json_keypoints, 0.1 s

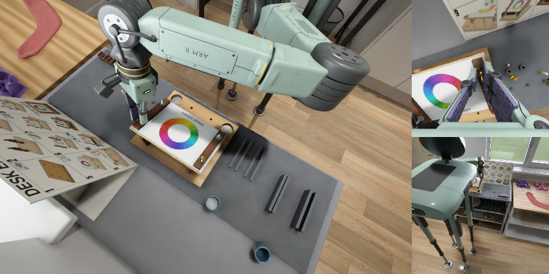R 693 -99 915, 26 1 -96, -25 -96 -8, 11. Base. Camera 807 169 1375, -34 -18 -92, -57 82 5
{"arm": {"points": [661.5, -101.0, 1030.8, 696.9, -84.6, 916.2, 689.1, -114.2, 913.7]}, "base": [0.0, 0.0, 0.000]}

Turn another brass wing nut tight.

{"arm": {"points": [661.8, -101.2, 1031.8, 699.6, -92.3, 917.8, 686.1, -106.6, 914.0]}}
